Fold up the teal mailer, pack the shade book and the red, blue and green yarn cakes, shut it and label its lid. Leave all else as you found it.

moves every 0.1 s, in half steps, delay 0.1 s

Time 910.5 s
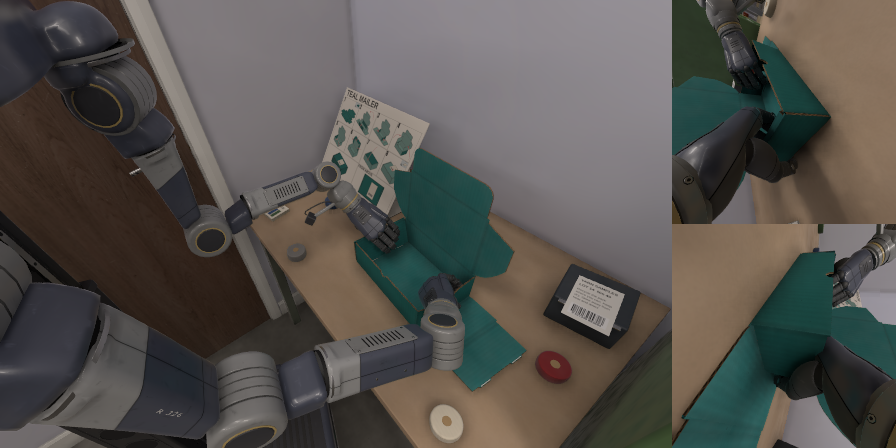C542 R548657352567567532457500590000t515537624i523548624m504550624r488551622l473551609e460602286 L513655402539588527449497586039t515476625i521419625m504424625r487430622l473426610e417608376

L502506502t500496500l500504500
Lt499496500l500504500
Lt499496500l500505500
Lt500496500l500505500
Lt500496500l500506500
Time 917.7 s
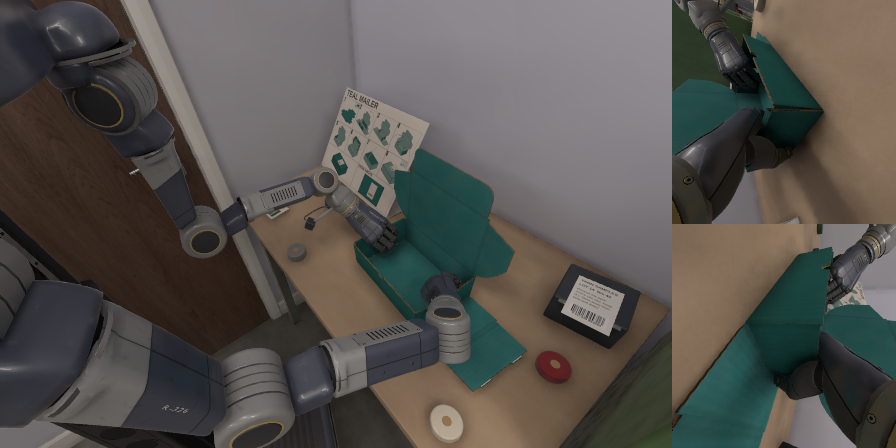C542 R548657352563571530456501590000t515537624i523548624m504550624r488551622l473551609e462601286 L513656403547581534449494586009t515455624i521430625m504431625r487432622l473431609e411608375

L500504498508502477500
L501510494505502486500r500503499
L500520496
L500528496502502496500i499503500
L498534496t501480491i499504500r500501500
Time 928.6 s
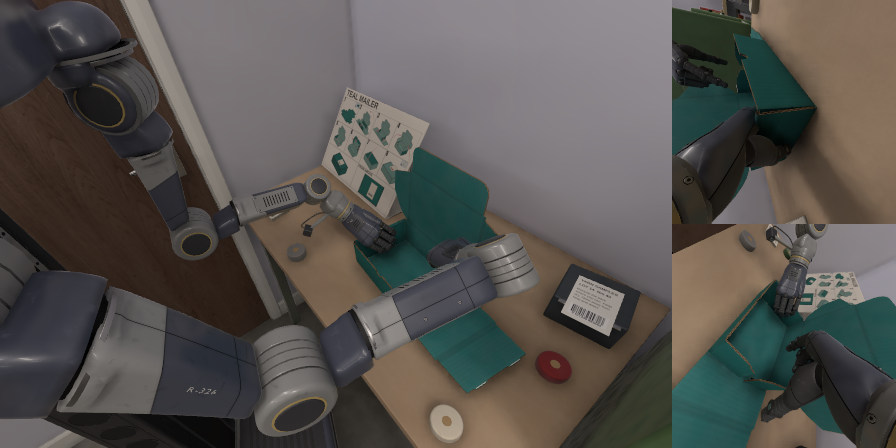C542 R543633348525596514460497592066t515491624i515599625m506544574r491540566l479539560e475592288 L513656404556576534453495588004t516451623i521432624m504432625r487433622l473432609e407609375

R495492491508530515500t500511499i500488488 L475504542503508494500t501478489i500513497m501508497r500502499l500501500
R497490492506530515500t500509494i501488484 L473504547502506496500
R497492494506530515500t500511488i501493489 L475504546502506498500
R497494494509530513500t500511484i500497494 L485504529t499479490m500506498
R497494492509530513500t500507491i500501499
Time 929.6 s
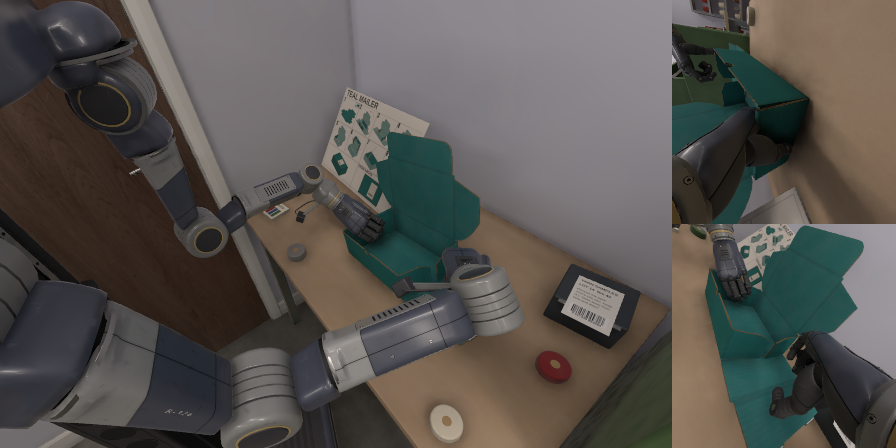C542 R541630343507598520521479596028t516516610i516575607m506544574r490540566l478539559e464600286 L507656414559575530460495591004t517450623i520430625m505433624r487436620l473432609e412608376

R518532427521518496500t500501500i500498500m500499500r500500499l501500500
R523540416523516492500t500497499i499504502m500500502r500500501l500500501
R522542422519514492500l500500501 Lt497480489i500515496
R513526453511508495500r500500501
R504508484
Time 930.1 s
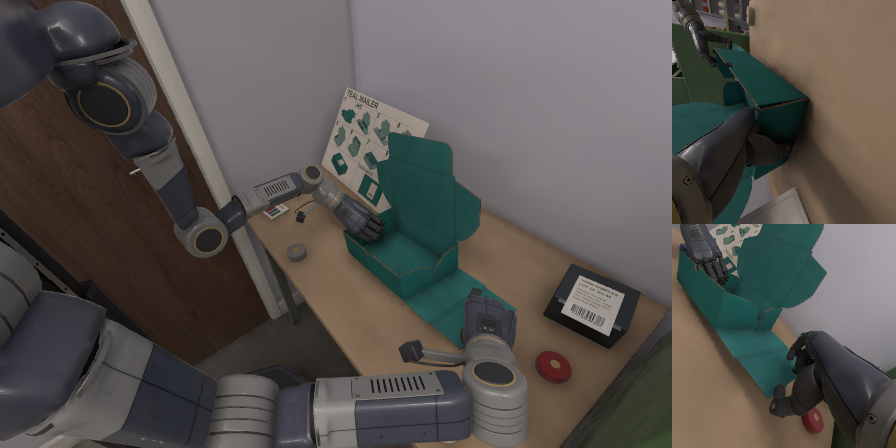C542 R547639325514593535535462586027t516517607i516576608m506544574r490540566l479539559e458603281 L507656414559575530459495591004t517450623i520430624m505433624r487436620l473432609e412608376

hold
hold
hold
hold
R498498502 Lt496480490
R498496502
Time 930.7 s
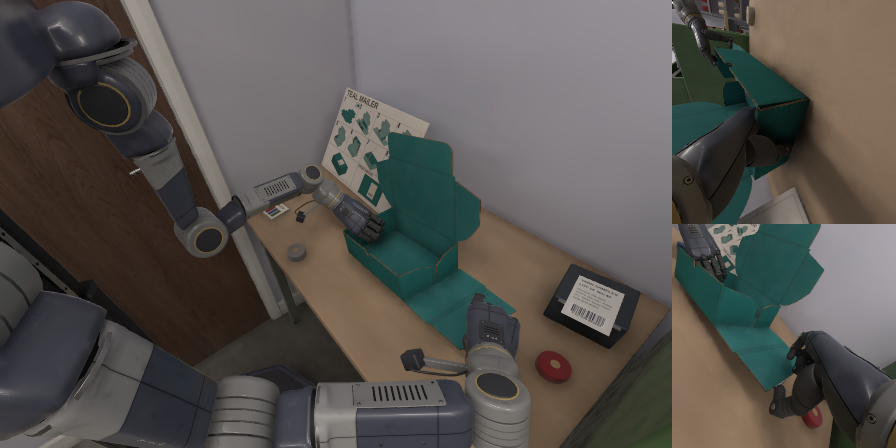C542 R547640324515593535535462586028t516517607i516576608m506544574r490540566l479539560e458603280 L507656414559575530459495591004t517450623i520430624m505433624r487436620l473432609e412608376

hold
hold
hold
L497504510504506498500
L495504514506512499500
L494502515508512501500
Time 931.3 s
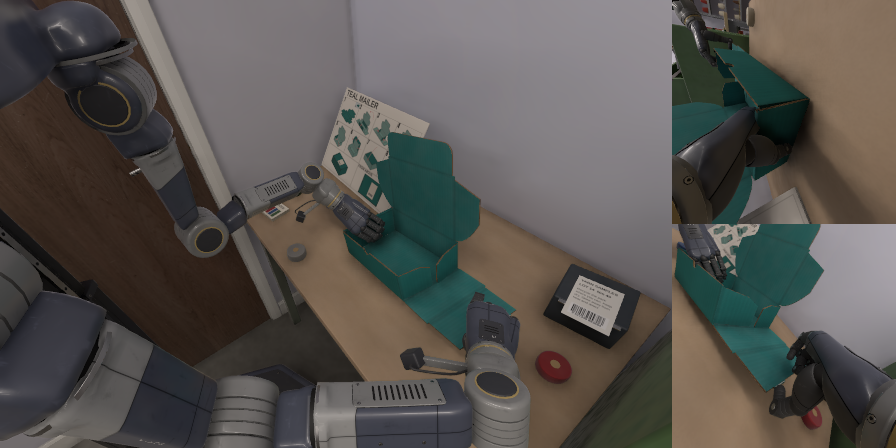C542 R547639324515593535535462586028t516517607i516576608m506544574r490540566l479539560e458603280 L507656415559575530461495592004t516451623i520430624m504433624r487436620l473432609e413608376

L496502516508512501500
L497502514508512501500t495480489
L497502514508512501500
hold
hold
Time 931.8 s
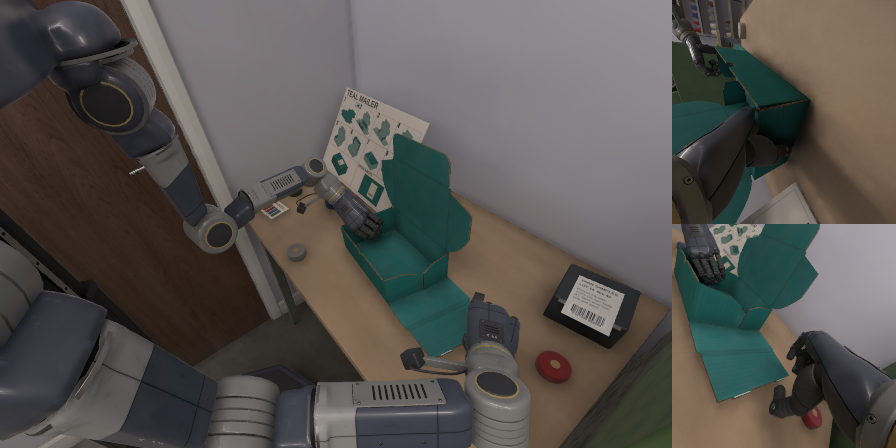C542 R547639324515593535535462586028t516517607i516576608m506544574r490540566l479539560e458603280 L507656418560575527471489595004t516451623i520430624m504433624r487436620l473432609e417608378

Li500512497r500503500
hold
R494504499 L498502504500502496500e509498495
R474526495500508500500 L498502504496502496500r501502499
R453548491500514500500 L498504504491500493500
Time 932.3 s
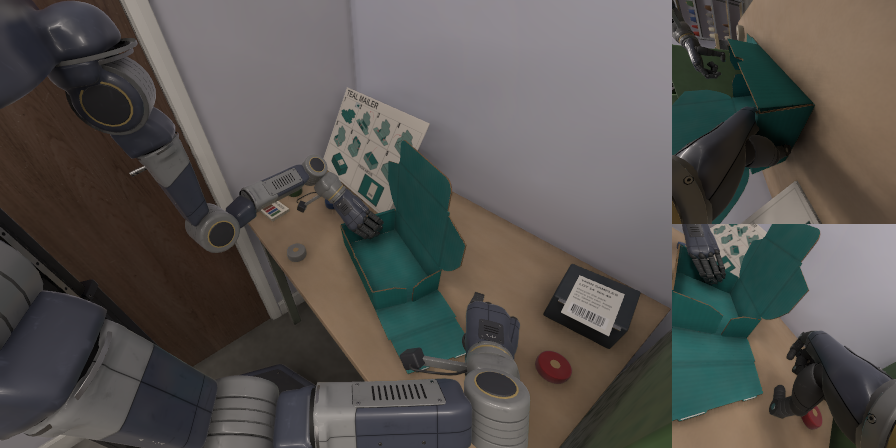C542 R547640324515593535535462586028t516517607i516576608m506544574r490540566l479539560e457603280 L507656418560575527473488595004t514452623i520432624m504433624r487435621l473432609e419608377

R451558491500512500500 L497504508489500493500
R462556496500510500500 L497502508489500493500
R480554502 L497504506489500493500
R492548503 L497504506491500493500
R498528502
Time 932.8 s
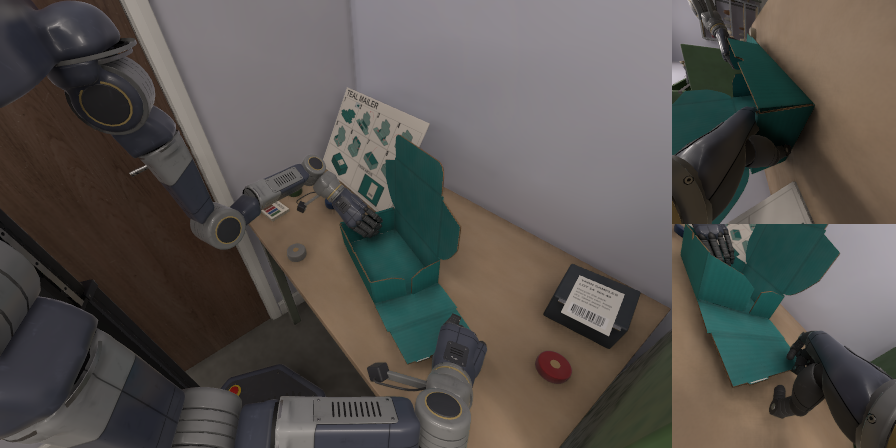C542 R537654323518593533543462582028t516517607i516576608m506544574r490540566l479539560e444607279 L506656419563576519472499596004t514452623i521432624m504433624r488435621l473432609e422607379

Ri500501499
hold
R498498502
R498500504
R494500517
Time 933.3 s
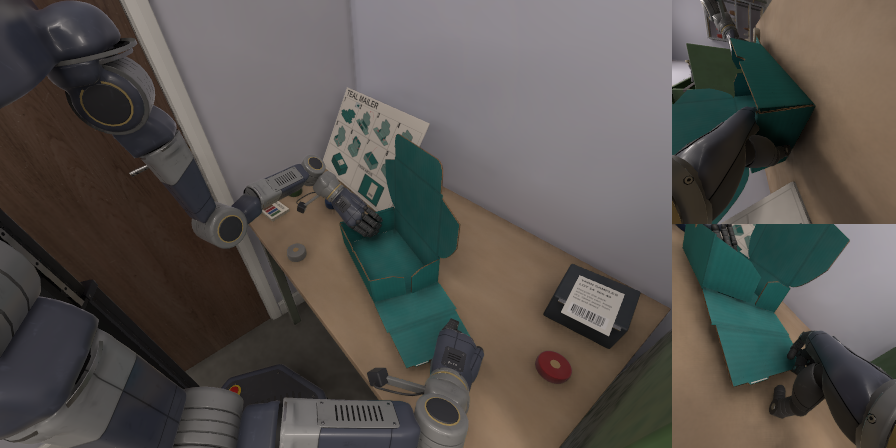C542 R537658323518593533543462582028t516517607i516577607m506544574r490540566l479539560e445607279 L506656419563576518472501596004t514452623i521432624m505433624r488434621l473432609e422607379

R488500533
R486498539498502500500
R486492537496502502500i500500501 L498502502500502496500
R488476533489498505500 L500506500506502499500
R493458527483494508500i500499501 L500508498514502499500t498478489i500510497r500503499
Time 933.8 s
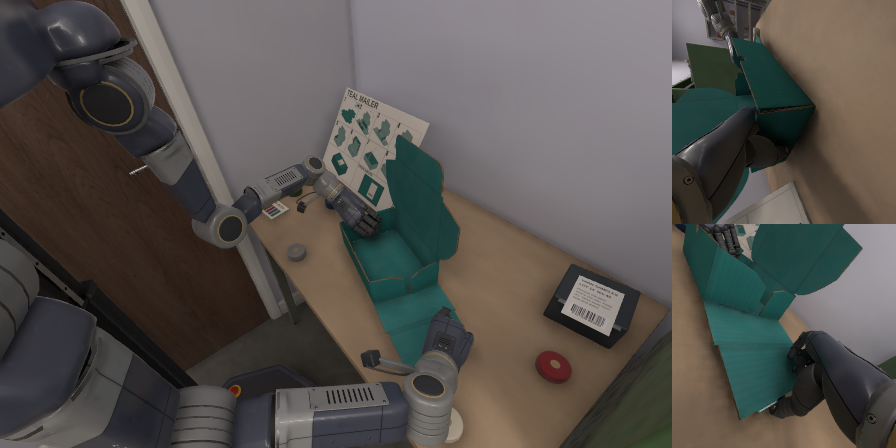C542 R535658331517593532544464582028t516517607i516577607m506544574r490540566l479539560e443607279 L506656419563576518472501596004t514452623i521433624m505433624r488434621l473432609e422607379

R490446535479488512500 L501510492518502502500
R485440545477486512500t503501499 L501514488518502502500t499477489
R483438550479486510500t503501499 L499516490518502502500t499476488r500502500
R480438556485484506500t503501499 L499518490516504502500t505473486i500508498m500504499r500501500
R479444564489482505500 L501518492510504501500r500501500
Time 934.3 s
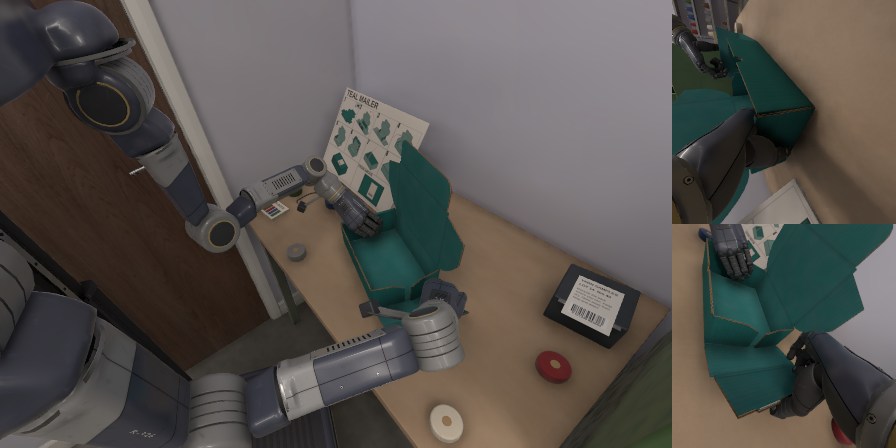C542 R531644340507599515537483591028t515517607i516576608m506544574r490540566l479539560e449606282 L507656419560575529472485595004t513453624i520433624m505434624r488436620l473432609e418608377

R477454570492482503500i500501500
R476466574494484501500 L499518494
R474476576496488502500e519488534
R473486580500490502500
R477494570
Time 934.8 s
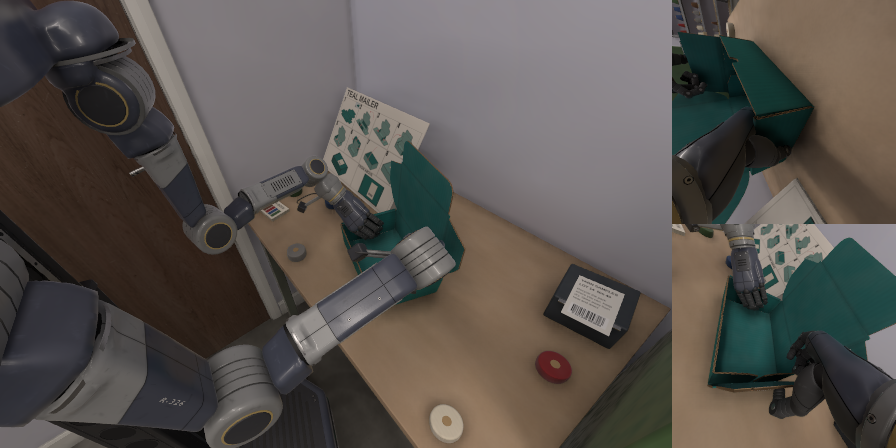C542 R524633358503600508523491597029t516516607i516577608m506544574r490540566l479539559e457602289 L507656419560573532473481594004t514453624i520433624m504434624r488436621l473432609e417608377

R494496515504498500500
R512496459506500501500t505506497
R526502422508502501500t505506496
R528506404510502499500t503504497r500499499
R521504398512502497500
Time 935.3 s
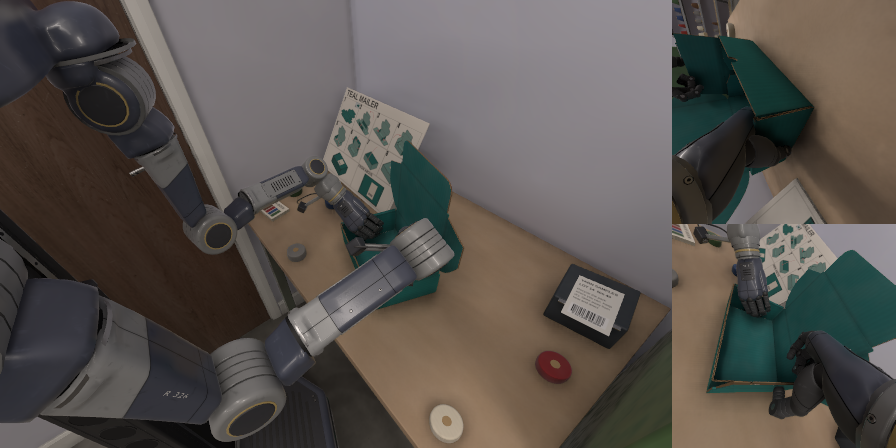C542 R524632358502599510519489598028t517517607i516577608m506544574r490540566l479539560e457602289 L507656419560573532473482594004t514453624i520433624m504434624r488436621l473432609e417608377

R513500395511502495500
R501496396509502495500t499499500
R493492397509502495500t498497501
R491490396509502493500
R492490403509500493500
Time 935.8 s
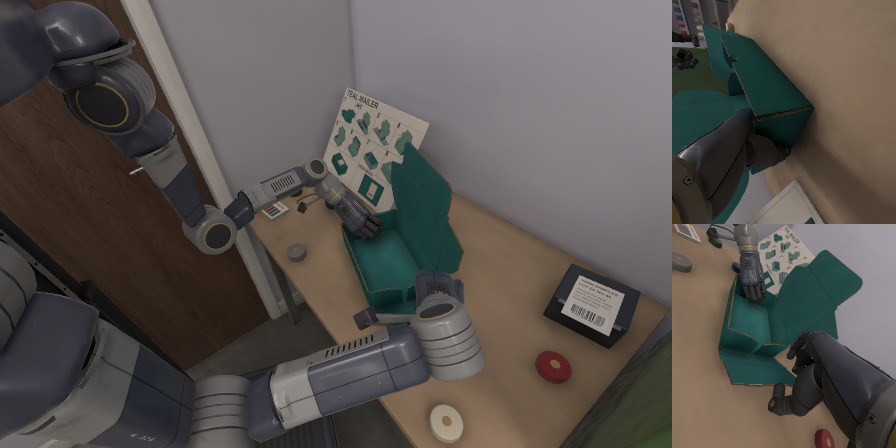C542 R527631330507598521519478596027t518519606i516577608m506544574r490540566l479539560e449606280 L507657419560573532473481594004t514453624i520433624m504434624r488436621l473432609e417608377

R494494441
R498498482
hold
hold
hold
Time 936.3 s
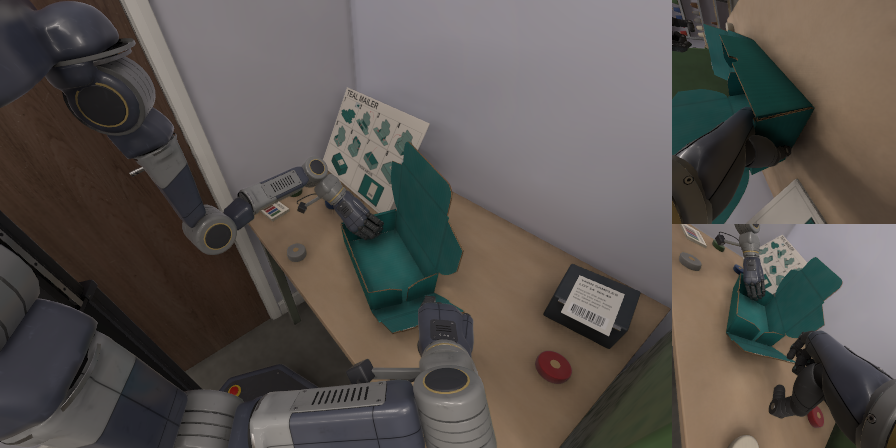C542 R525630316511596525519474595028t517517607i516577608m506544574r490540566l479539560e446607278 L507657419560573532473481594004t514453624i520433624m504434624r488436621l473432609e417608377

hold
R504502500
hold
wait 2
Rt500499501i500501502m500500501
Rt501495509i500507510m500501512r500500503l500499501
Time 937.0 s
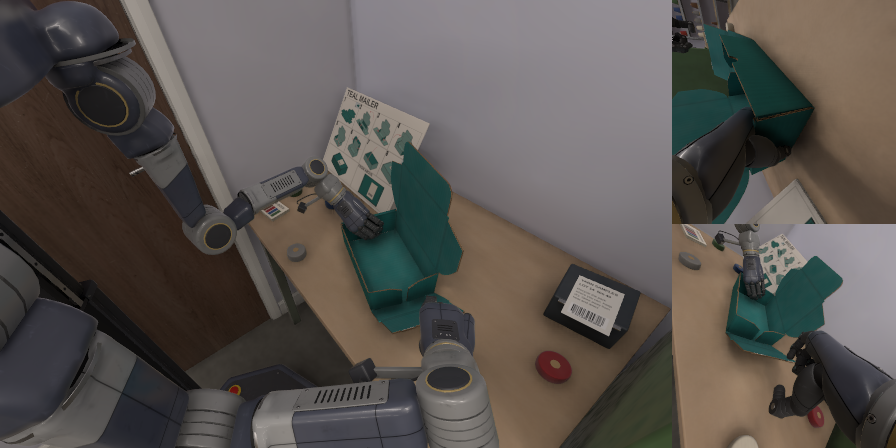C542 R526630316510596524519474595028t517517607i516577608m506544574r490540566l479539560e446607278 L507657419560573532473481594004t514453624i520433624m504434624r488436621l473432609e417608377

Rt503487515i502517516m499510532r499502526l501497513
Rt498478515i503523513m498539546r496528551l499509538
Rt497478508i504516506m498559536r496553551l494542546
Rt498486502i503506501m499551517r498563527l491563528
Rt499494499i502503499m500525502l494550506
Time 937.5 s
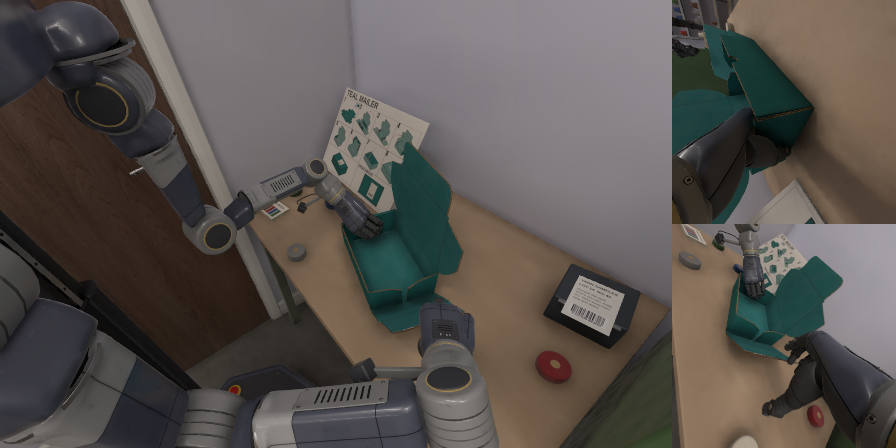C542 R526630316510596524519474595089t515492624i519603625m504590625r486577622l475562607e446607278 L507657419560573532473481594004t514453624i520433624m504434624r488436621l473432609e417608377

Rt500497499m500509499r501519498l499527493
Ri501503499l501511495
Rm500502500
hold
Rl499502499
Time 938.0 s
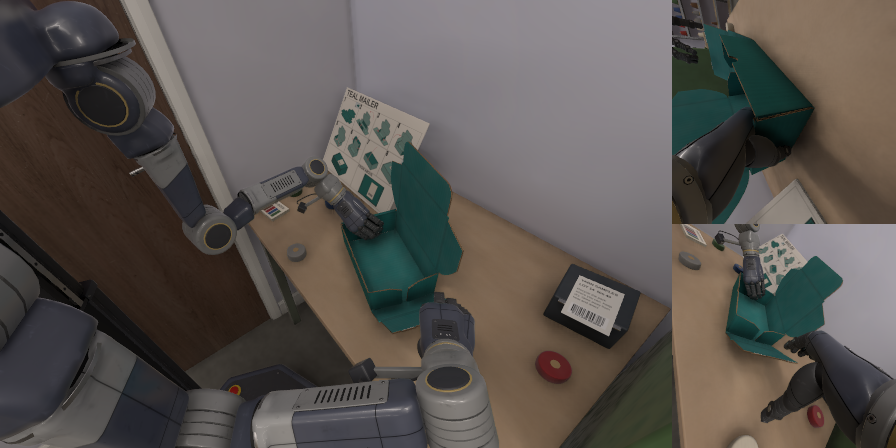C542 R526630316510596524519474595096t515488623i521605625m504606625r487607622l473603603e446607278 L507657419560573532473481594004t514453624i520433624m504434624r488436621l473432609e417608377

hold
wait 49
R495530473507498495500t500512501i500493501m500493500r500494499l500495503
R493558453511494491500t500517501i500488501m500488500r500488499l501491505
R495566469511492493500t500515501i500490500m500488500l501491504
R502558502508492497500t500513500i500494498m500488500r500488500l501491504
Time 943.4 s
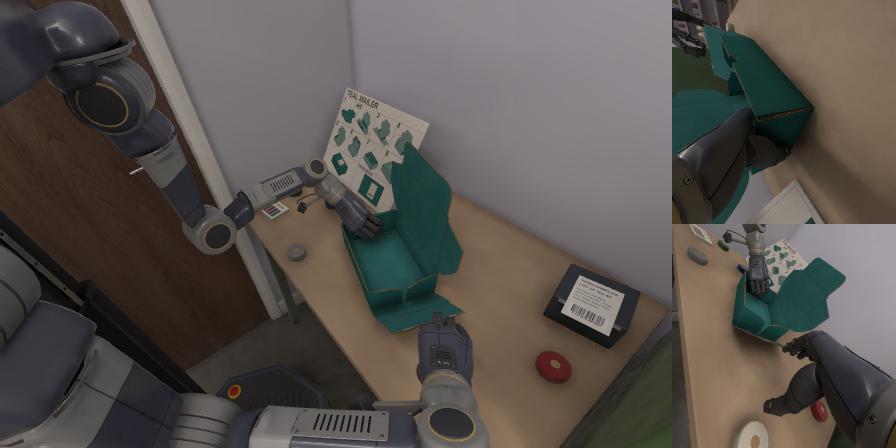C542 R525638311514595530515468594079t515501624i521594627m504597625r487597621l472597606e444607277 L507657419560573532473481594004t514453624i520433624m504434624r488436621l473432609e417608377

R501536528504492500500t500513500i500493499m500488500r500487500l500493503
R498508542500492500500t500506500i500489500m500488500r500487500l500490502
R493488546500494500500t500505500i500488500m500489500r500490500l500489501
R492474541t500503500i500495500m500495500r500495500l500496500
R492470541500496500500i500496500m500497500r500497500l500497499
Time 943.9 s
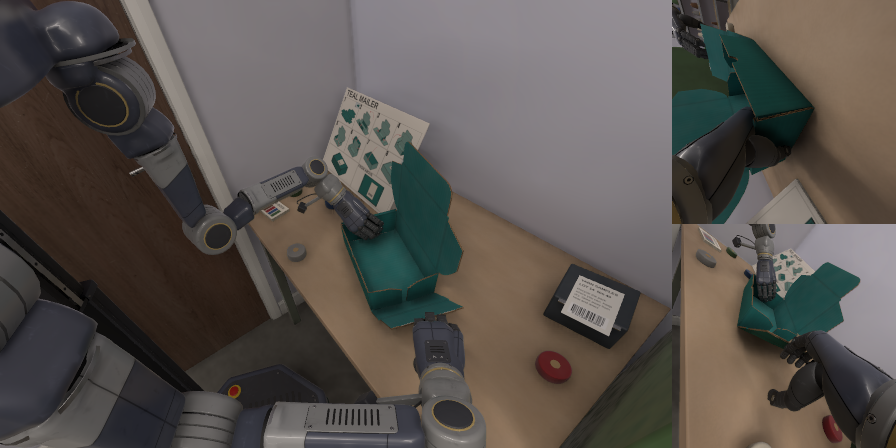C542 R524642319512594533509466593051t515514624i521580625m504579625r487580621l473582610e445607278 L507657419560573532473481594004t514453624i520433624m504434624r488436621l473432609e417608377

R491472543
R493474544502494500500t500508499i500494499m500497499
R493480546504492500500t501516498i500491499m500495499
R493486548506492499500t500499500i500501500m500501500
R493490548506490499500i500504501
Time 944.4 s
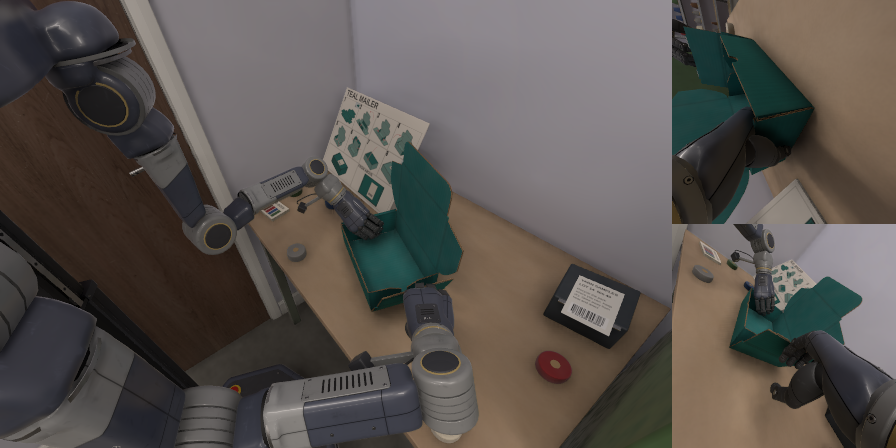C542 R522635332510593536503464593032t516526623i521572625m504574624r487578621l473580609e445607279 L507657419560573532473481594004t514453624i520433624m504434624r488436621l473432609e417608377

R493492548508488501500t499491501m500504501
R493494550508488501500
R493500550508486499500
R493508550510486499500
R495512548510488499500
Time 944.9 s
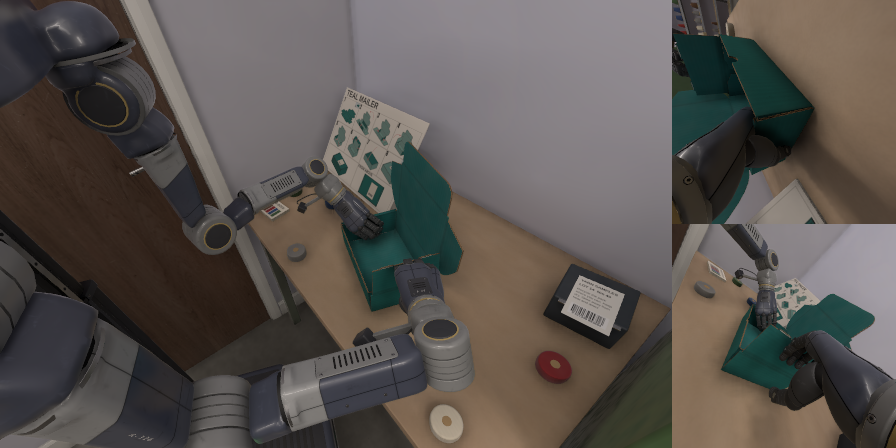C542 R520634345506590543492457590045t515517624i521577626m504578625r487578621l473580609e449606281 L507657419560573532473481594004t514453624i520433624m504434624r488436621l473432609e417608377

R493514546506492497500
R489516543501498492500
R488522539495504487500
R491524531486508482500i500505500m500499500
R494520523478508478500i500506500
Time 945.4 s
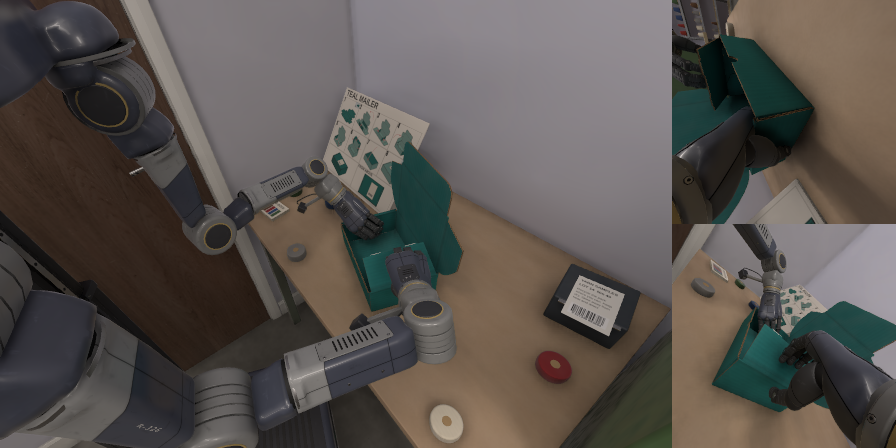C542 R518638356511589545487457589044t515517624i521573625m504578625r487578621l473580609e450605283 L507657419560573532473481594004t514453624i520433624m504434624r488436621l473432609e417608377

R494520515474508477500i501506501
R497520512472506477500i501505501
R499520508472504475500
R501520508472504475500
R504524504474500475500i500499500
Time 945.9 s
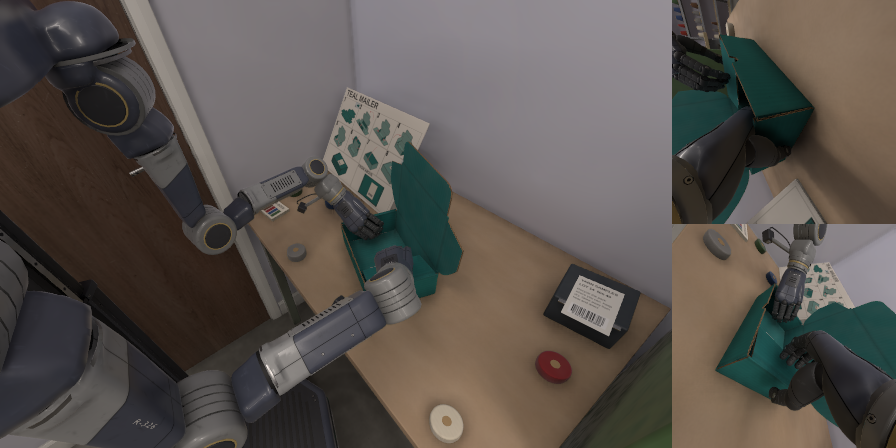C542 R518643359533592521485483597047t515517624i521581626m504577625r487578621l473580609e445607282 L507657419560573532473481594004t514453624i520433624m504434624r488436621l473432609e417608377

R504530500476496475500t500504500i500497500m500496500r500496500l500494500
R507536493482494476500t500505500i499500500m500495500r500495500
R510540485488492481500m500495500r500495500l500494500
R510536485493494493500t500504500i500501500m500501500r500495500l500494500
R509530491495496506500t500504500r500495500l500494500
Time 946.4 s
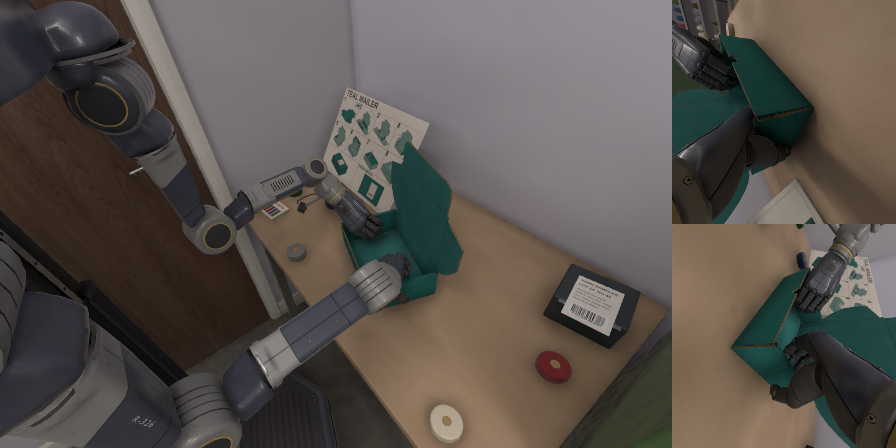C542 R520651358551586509479503598042t515521624i521581626m504575626r487573621l473574609e443607281 L507657419560573532473481594004t514453624i520433624m504434624r488436621l473432609e417608377

R509524495497498512500t500504500r500495500l500495500
R506520497497498514500t500504500r500501500l500495500
R504514496t500504500r500501500l500495500
Rt500504500l500495500
R500504496500502502500t500504500m500499500l500498500
